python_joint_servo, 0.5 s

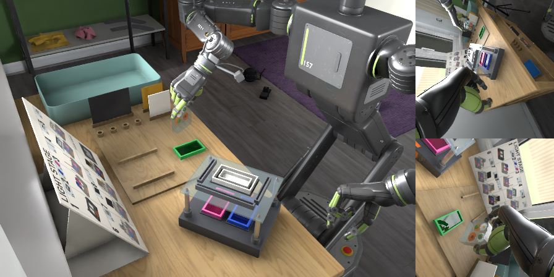R joints 87 58 -91 133 43 -84 51, 440 -221 922, 14 -36 -92, 94 34 1, 43, tips 15 8 125, 15 87 126, 6 44 63, -10 41 57, -22 41 51. L joints 58 93 -62 112 121 -47 -90, 423 363 935, 52 4 -86, -8 100 0, 12, tips 15 -27 124, 15 -66 125, 7 -43 74, -10 -40 66, -21 -39 60. Torso joints 370. Base. Camera 948 610 1567, -47 -64 -62, -81 59 1
right.servo_j([1.511, 1.008, -1.590, 2.325, 0.749, -1.465, 0.894])
right.gripper.move(0.043)
right.move_thumb(0.015, 0.008, 0.125)
right.move_index(0.015, 0.087, 0.126)
right.move_middle(0.006, 0.044, 0.063)
right.move_ring(-0.010, 0.041, 0.057)
right.move_little(-0.022, 0.041, 0.051)
left.servo_j([1.004, 1.629, -1.088, 1.960, 2.112, -0.819, -1.574])
left.gripper.move(0.012)
left.move_thumb(0.015, -0.027, 0.124)
left.move_index(0.015, -0.066, 0.125)
left.move_middle(0.007, -0.043, 0.074)
left.move_ring(-0.010, -0.040, 0.066)
left.move_little(-0.021, -0.039, 0.060)
torso.move(0.370)
base.move(0.000, 0.000, 0.000)

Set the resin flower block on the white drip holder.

right.servo_j([1.621, 0.906, -1.530, 2.271, 0.952, -1.315, 0.608])
right.gripper.move(0.028)
right.move_thumb(0.016, 0.026, 0.123)
right.move_index(0.016, 0.070, 0.125)
right.move_middle(0.006, 0.045, 0.063)
right.move_ring(-0.011, 0.042, 0.056)
right.move_little(-0.021, 0.041, 0.051)
left.servo_j([1.004, 1.629, -1.089, 1.960, 2.113, -0.818, -1.575])
left.gripper.move(0.013)
left.move_index(0.014, -0.067, 0.125)
left.move_ring(-0.010, -0.041, 0.066)
